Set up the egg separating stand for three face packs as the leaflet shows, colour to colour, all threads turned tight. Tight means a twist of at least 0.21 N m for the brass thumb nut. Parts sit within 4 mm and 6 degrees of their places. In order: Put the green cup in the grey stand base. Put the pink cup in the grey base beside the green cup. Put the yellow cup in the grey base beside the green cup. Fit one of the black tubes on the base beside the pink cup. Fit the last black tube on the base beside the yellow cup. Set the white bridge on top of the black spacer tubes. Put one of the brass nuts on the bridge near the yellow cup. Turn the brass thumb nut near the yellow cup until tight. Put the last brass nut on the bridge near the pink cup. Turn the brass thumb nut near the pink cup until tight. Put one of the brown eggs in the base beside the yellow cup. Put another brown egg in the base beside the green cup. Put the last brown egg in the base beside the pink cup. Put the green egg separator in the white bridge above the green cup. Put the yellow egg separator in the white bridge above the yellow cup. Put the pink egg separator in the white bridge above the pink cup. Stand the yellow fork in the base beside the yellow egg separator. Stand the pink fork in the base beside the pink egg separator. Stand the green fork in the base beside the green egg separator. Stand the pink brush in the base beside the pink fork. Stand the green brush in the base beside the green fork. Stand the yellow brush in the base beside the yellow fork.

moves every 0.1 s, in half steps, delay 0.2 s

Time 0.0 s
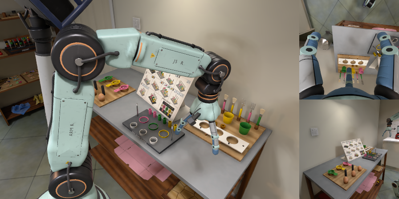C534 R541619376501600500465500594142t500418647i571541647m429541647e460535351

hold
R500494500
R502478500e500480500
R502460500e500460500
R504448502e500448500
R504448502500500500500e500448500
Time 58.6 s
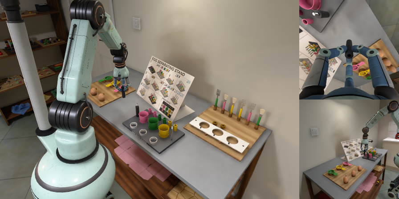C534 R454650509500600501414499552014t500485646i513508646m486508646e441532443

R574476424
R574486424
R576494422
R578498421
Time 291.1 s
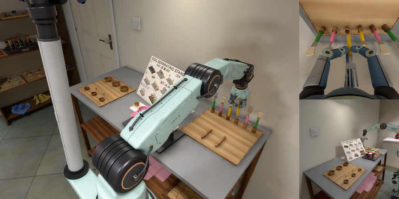C534 R617656472524594523477483596007t500490646i511506646m490506646e541578399

R397496492
R393496493500500504500
R391498491500500504500
R391498491500502504500
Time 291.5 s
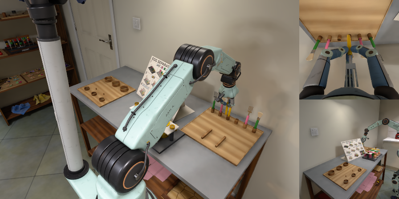C534 R598653471523594523478482596007t500490646i511506646m490506646e531560397

R391498493500502504500
R393498493
R393498493498500504500
R391502493500500506500
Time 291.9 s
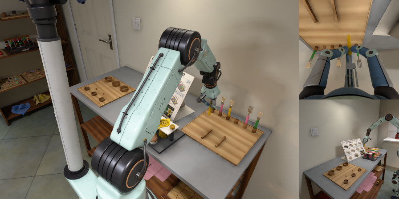C534 R574653469521595524479480596007t500490646i511506646m490506646e519547394

R393506493
R393508491500502504500
R393508493
R399510492500500504500
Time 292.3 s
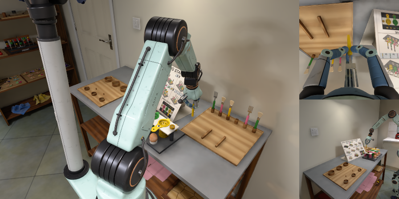C534 R551653467519595524480479596007t500490646i511506646m490506646e508539392

R409508493500500504500
R433506495
R460504497
R482502497
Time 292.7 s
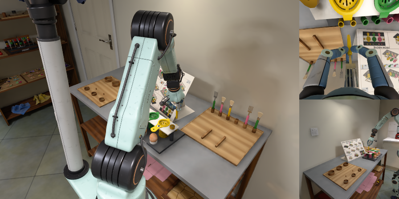C534 R529655465518595525481479596007t500490646i511506646m490506646e499535391

R496500500500500502500
Rt500507496m508495495
hold
R500502500
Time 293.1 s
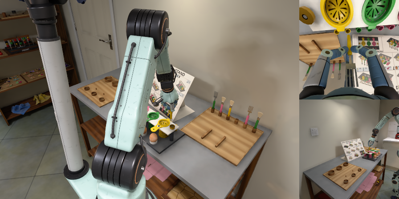C534 R524656465517595525482478596007t500490646i511506646m490506646e497534391

R498504500496500502500
R498508500494498504500
R498512500493498507500
R498516500491498507500
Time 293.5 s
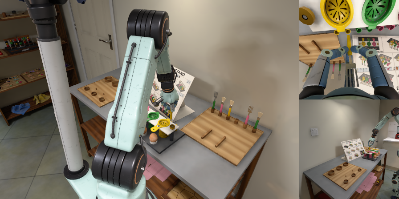C534 R524656465516596524482479596007t500490646i511506646m490506645e497534391

R500518500492498505500
R500518500
R500520500m507495496
R498524498
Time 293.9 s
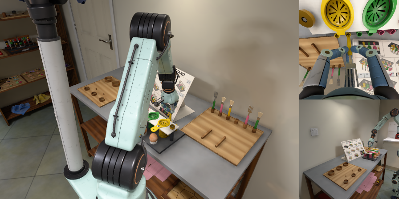C534 R523659465512598518481484597007t500490646i511506646m490506645e499537394

R500530500
R500534500
R500530500
R500518500
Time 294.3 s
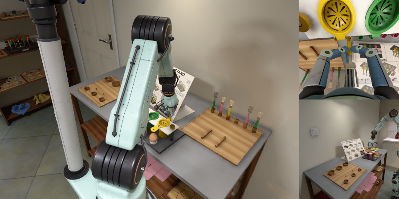C534 R523665465512598518481484597007t500490646i511506646m489506645e500540397

hold
hold
R500502500
hold
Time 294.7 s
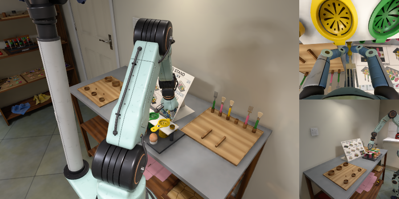C534 R523669464512598518481484597007t500490645i511506646m489506645e500542399

Rt500506498i493495496m506497498
Rt500502499i498498499m502499499
Rt500499500i501501500m499500500
Rt500497500i503502500m497501500
Rt500495500i504502500m496502500
hold
Rt500496500
Rt500497500m499501500
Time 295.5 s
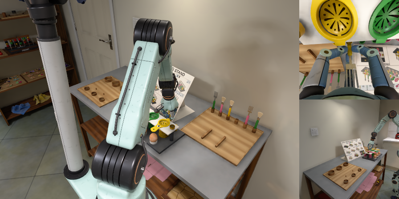C534 R523669464512598518481484597013t500487646i514508646m487507646e500542399

Rm499501500
Rt500498501m499501501
hold
hold
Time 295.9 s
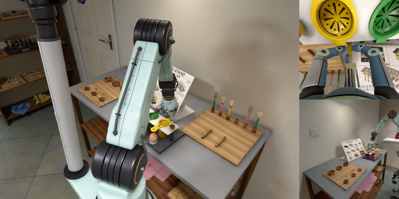C534 R523669464512598518481484597019t500482646i516509646m485508646e500542399

R500486500t500495500i505503500m496503500
R500470500
R500454500
R500442500
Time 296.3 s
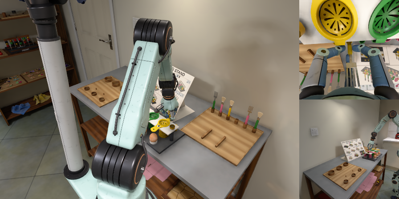C534 R523668465512598518481484597023t500480647i516509646m483509647e500541399

R500436500
R500436500
R500438500
R500442502
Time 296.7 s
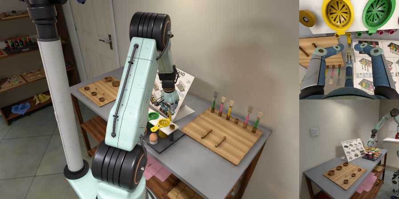C534 R523657464512598518481484597031t500476647i520512646m480512647e498536393

R510452501
R522466500
R542476501500500498500
R560486497
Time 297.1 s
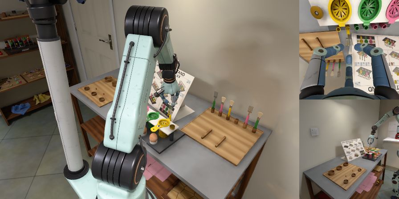C534 R524644464512598518481484597031t500476647i521512646m480512647e496531387

R582494497502498496500
R598498498502498496500
R608498497502498496500
R610498497502498496500
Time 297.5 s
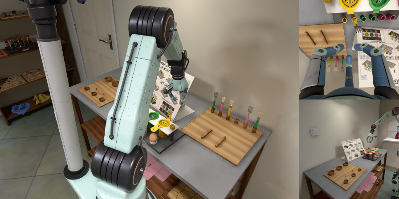C534 R536641464513597519480484597031t500476647i521512646m480512647e500532386

R610498497502500494500
R608500497502500494500
R608500497502498494500
R610502497
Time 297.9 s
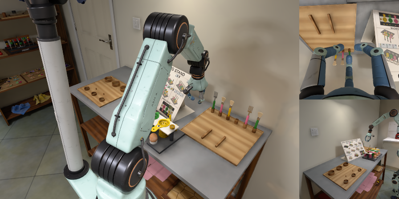C534 R560640464516597520478484596031t500476647i521512646m480512647e510537388

R608506497502500496500
R610510499502498494500
R608512499502498494500
R608512497502500494500
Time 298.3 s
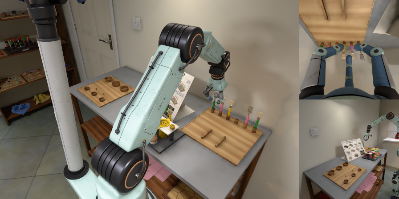C534 R584640463518596521477484596031t500476647i521512646m480512647e522545390

R610512497502500494500
R608512497502498494500
R602514498504498496500
R592516498504498496500
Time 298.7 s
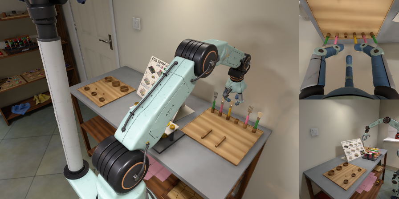C534 R608643463521595521475484596031t500476647i521512646m480512647e534559393

R568514498
R540510499502500496500
R518502501
hold
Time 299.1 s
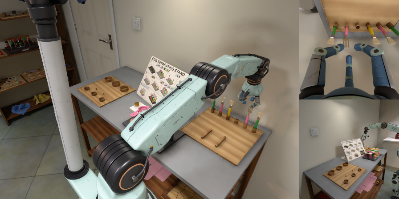C534 R627646462522595523474483595031t500476647i521512646m480512647e545578394

hold
hold
R500514500
R500530500500502500500
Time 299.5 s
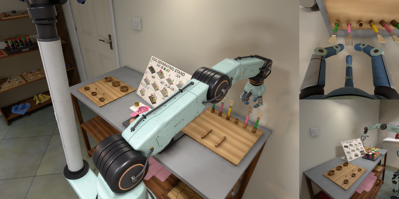C534 R629646462524594523473483595031t500476647i521512646m480512647e547581394

R498552500
R498568500t500504500i496498500m503498500
R500578500t500503499i497498499m504498498
R500574500t500503500i497498500m503498500
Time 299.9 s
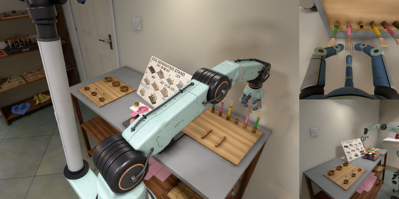C534 R629652462524594523474483595031t500476647i521512646m480512647e547582394

R500560500t500502499i497498499m504498499
R500540500t500501501i499499501m500500501
R500518500t500502499i497498499m503498499
Rt500499501i501501501m499500501
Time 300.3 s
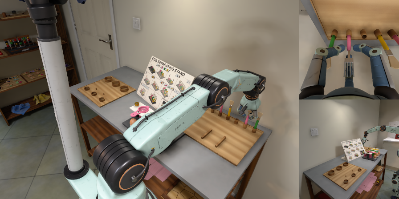C534 R629668462524594523474483595023t500480646i517510646m483510646e548589395

Rt500500501i501501500
R500500500t500499501i501501501
Rt500505500i496498500m504498500
Rt500506500
Rt500506500m505498500
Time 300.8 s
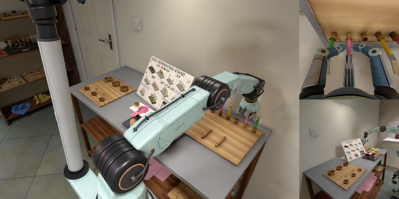C534 R629670463524594523474483595023t500480647i517510646m483509647e548590396

Rt500506500i496498500m505498500
Rt500506500i496498501m505497500
Rt500506499i496498500m505497499
Rt500503498i497498498m504497497
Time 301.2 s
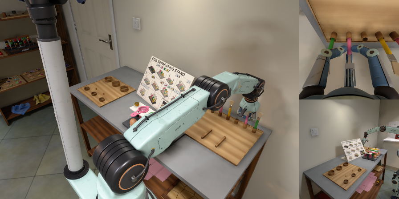C534 R629670463524594523474483595011t500487647i513508646m488507647e548590396

Rt500506496i493495494m508495494
Rt500509494i489493492m512493492
Rt500509495
Ri490494494m510494494
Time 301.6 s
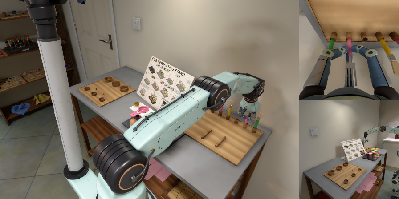C534 R629670462524594523474483595008t500489647i512507647m490506647e548590396

Rt500508496
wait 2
R500486500
R500472500
R500456500
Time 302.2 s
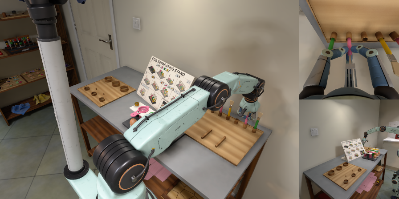C534 R629670462524594523474483595007t500490646i511507646m490506646e548590396

R498448500
R489460493
R475476486498500500500
R447484486
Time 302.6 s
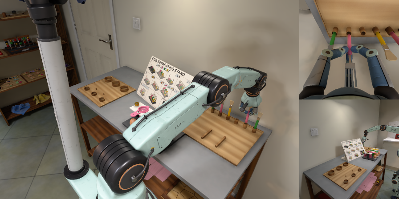C534 R629661462524594523474483595007t500490646i511507646m490506646e547585395

R421486490
R404486498498500502500
R396486503
R392486509496500504500
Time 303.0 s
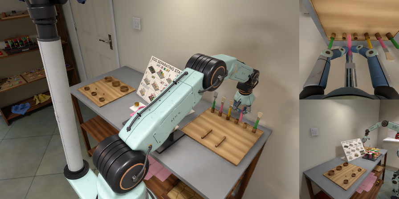C534 R616657460524594522474484595007t500490646i511507646m490506646e541569393

R391488513
R391490517
R393488519498500502500
R393488519496500504500
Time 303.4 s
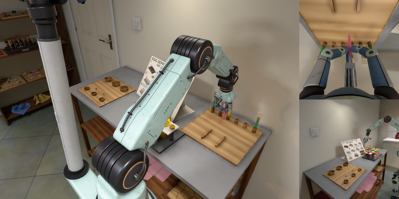C534 R593655462523595521475485596007t500490646i511507646m490506646e529554393

R393490521
R396490525
R396490527498500502500
R396490527496500504500
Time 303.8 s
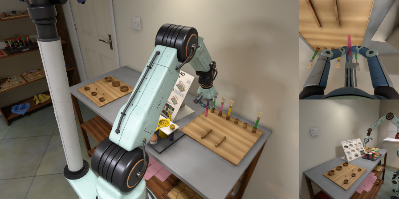C534 R569652466522596520475486596007t500490646i511507646m490506646e517545393

R396490527
R396490529498500502500
R396490531498502502500
R398494532
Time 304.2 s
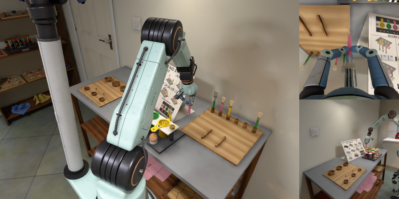C534 R547650472520596518475487596007t500490646i511507646m490506646e507541395

R398500532498500504500i489494494m509495495
R399506536
R401512538498500502500
R401516544498500502500
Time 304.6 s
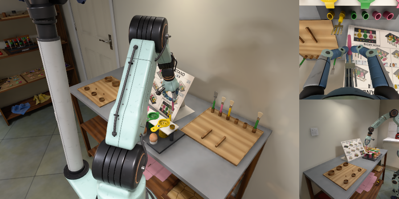C534 R524649478519597517476488596007t500490646i511507646m490506646e497539398

R403518546
R414518549498500502500
R428518548
R451514540500500504500
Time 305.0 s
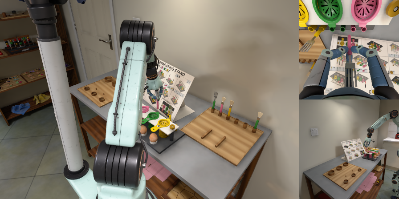C534 R503653488518597516477489597007t500490646i511507646m490506646e488544404

R476508530
R491502515
R498500504
hold
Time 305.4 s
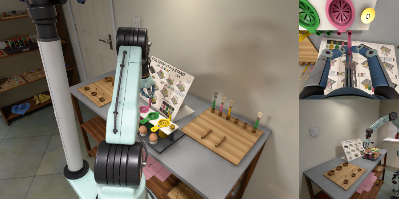C534 R494655495517597515477489597007t500490646i511507646m490506646e483550411

R500500500
R500502500
R502510498502502500500
R504518498502504502500
R502520498502504502500
